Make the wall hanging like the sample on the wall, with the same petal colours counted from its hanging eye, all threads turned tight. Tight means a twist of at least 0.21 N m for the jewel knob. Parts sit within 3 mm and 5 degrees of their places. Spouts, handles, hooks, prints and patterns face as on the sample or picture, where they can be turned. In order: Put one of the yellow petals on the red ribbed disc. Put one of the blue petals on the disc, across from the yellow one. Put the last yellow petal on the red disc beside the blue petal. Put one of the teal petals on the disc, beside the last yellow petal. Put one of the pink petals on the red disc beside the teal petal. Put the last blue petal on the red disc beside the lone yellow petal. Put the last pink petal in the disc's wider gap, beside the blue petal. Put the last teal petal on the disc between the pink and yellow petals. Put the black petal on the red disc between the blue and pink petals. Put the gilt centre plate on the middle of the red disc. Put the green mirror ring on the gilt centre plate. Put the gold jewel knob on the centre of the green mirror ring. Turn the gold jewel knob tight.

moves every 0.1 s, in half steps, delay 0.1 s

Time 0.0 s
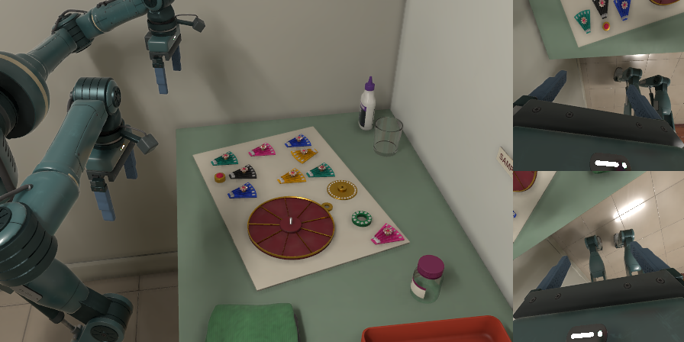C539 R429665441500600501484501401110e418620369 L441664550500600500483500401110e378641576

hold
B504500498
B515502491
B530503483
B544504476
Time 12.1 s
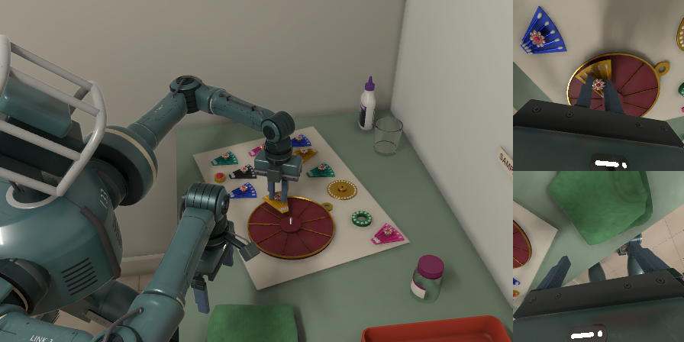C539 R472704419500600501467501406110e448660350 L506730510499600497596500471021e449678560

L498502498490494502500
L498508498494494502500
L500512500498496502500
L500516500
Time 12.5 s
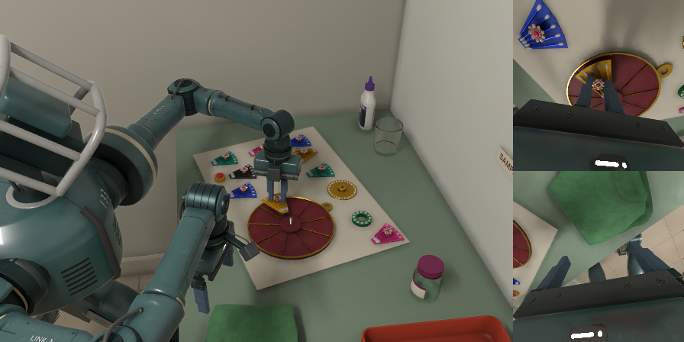C539 R472704419500600501467501406110e448660350 L505731510498600491597500475021e447681560

L500518500
L500518500
L500514500
L500510500
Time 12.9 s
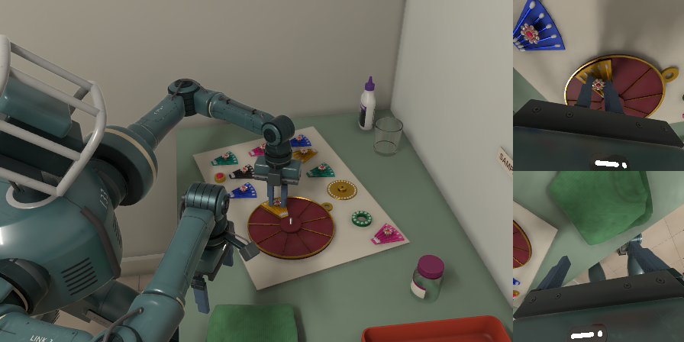C539 R472704419500600501467501406110e448660350 L505735510498600491597500475021e447681560

hold
hold
L500500500500500500518
hold
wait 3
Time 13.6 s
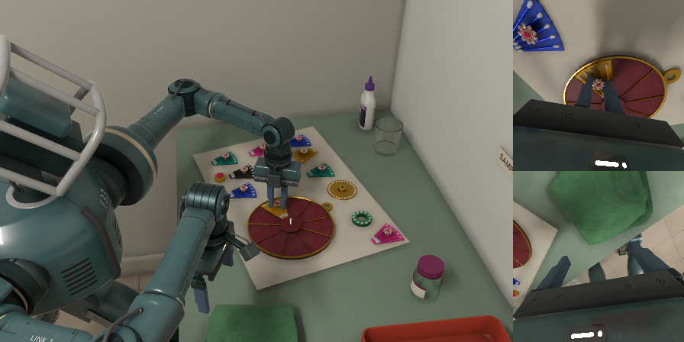C539 R472704419500600501467501406110e448660350 L505736510498600491597500475021e447681560

hold
hold
hold
hold
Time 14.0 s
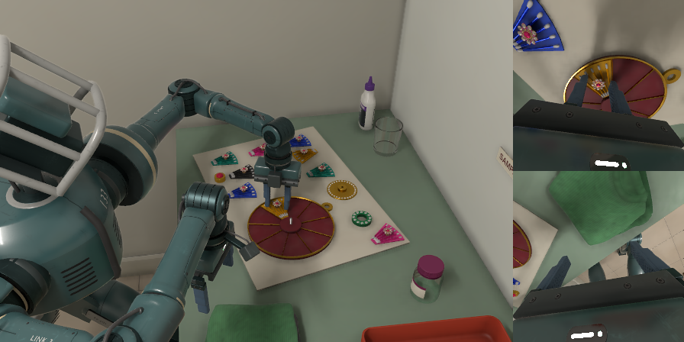C539 R472704419500600501467501406110e448660350 L505736510498600491597500475039e447681560

hold
L500496500
L500488500
L502474504
L503466514
L510472541
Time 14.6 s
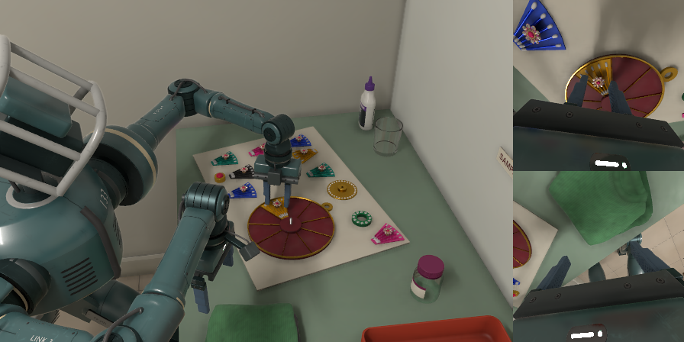C539 R472704419500600501467501406110e448660350 L506733510498600491597500475039e447681561

L517484569
L522494589502500500500
L525498599504500500500
L527502603504500500500
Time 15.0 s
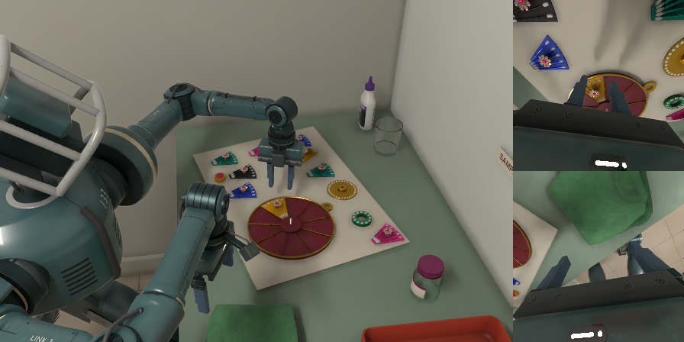C539 R472704419500600501467501406110e448660350 L509728524498600492597500475039e443686561

L527502605504500498500
L527502605506500498500
L529502606
L529500606504502498500
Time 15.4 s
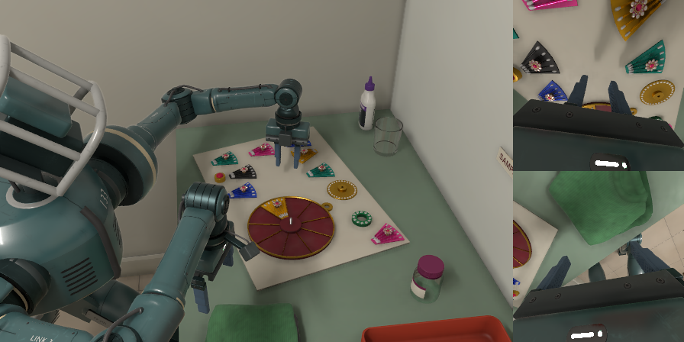C539 R472704419500600501467501406110e448660350 L515728547499600494597500476039e442688561

L529500608506500498500
L529500606
L527502603504500498500
L526504591504500498500
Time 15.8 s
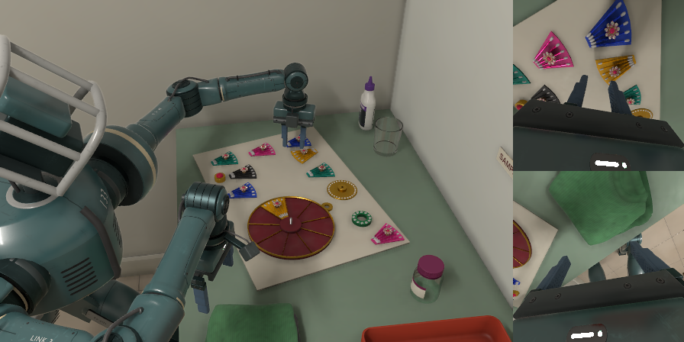C539 R472704419500600501467501406110e448660350 L521729570499600497597500476039e447681560

L522504577506500498500e549458474
L516502547e533484480
L507506518e515492489
Le502496496
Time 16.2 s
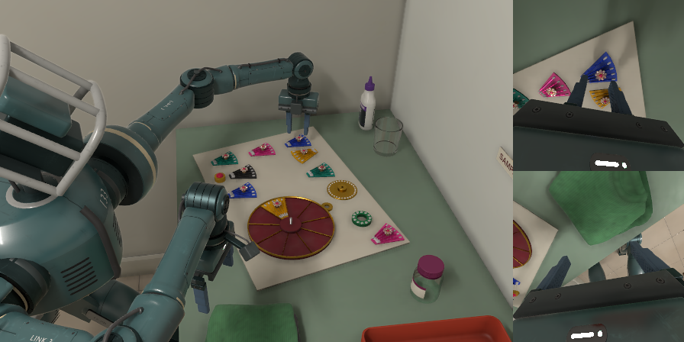C539 R472704419500600500467501406110e448659350 L525730586499600499597501475039e456672556

L502500502
hold
hold
hold
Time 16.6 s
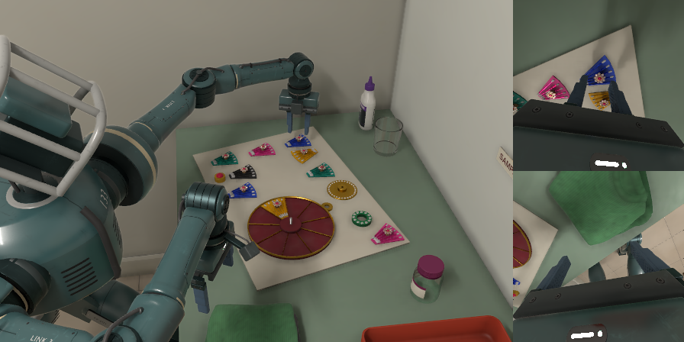C539 R472704419500600501467501406110e448660350 L525730587500600500597500475039e457671555

L502504500
L502512502
L500524502
L500532502500500498497
L502526500
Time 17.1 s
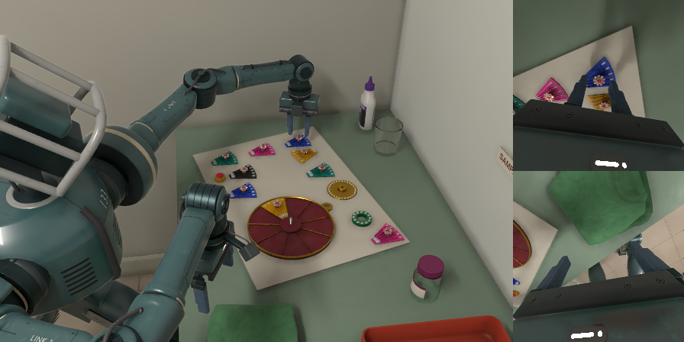C539 R472704419500600501467501406110e448660350 L525733587499600500597500475039e458672555

L502516500500500500497
hold
L500502500500500500497
hold
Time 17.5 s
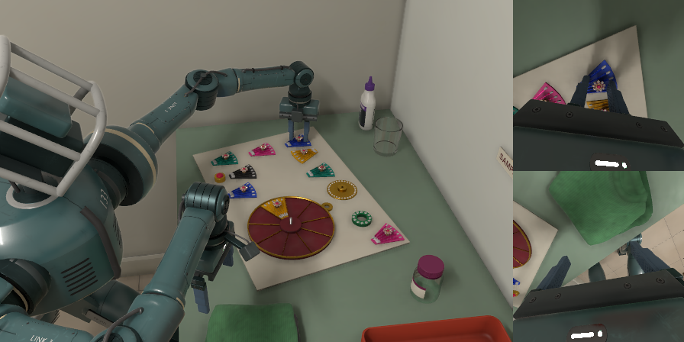C539 R472704419500600501467501406110e448660350 L525737587500600500597500475033e458672555

L500500500500500500497
hold
L500500500500500500497
hold
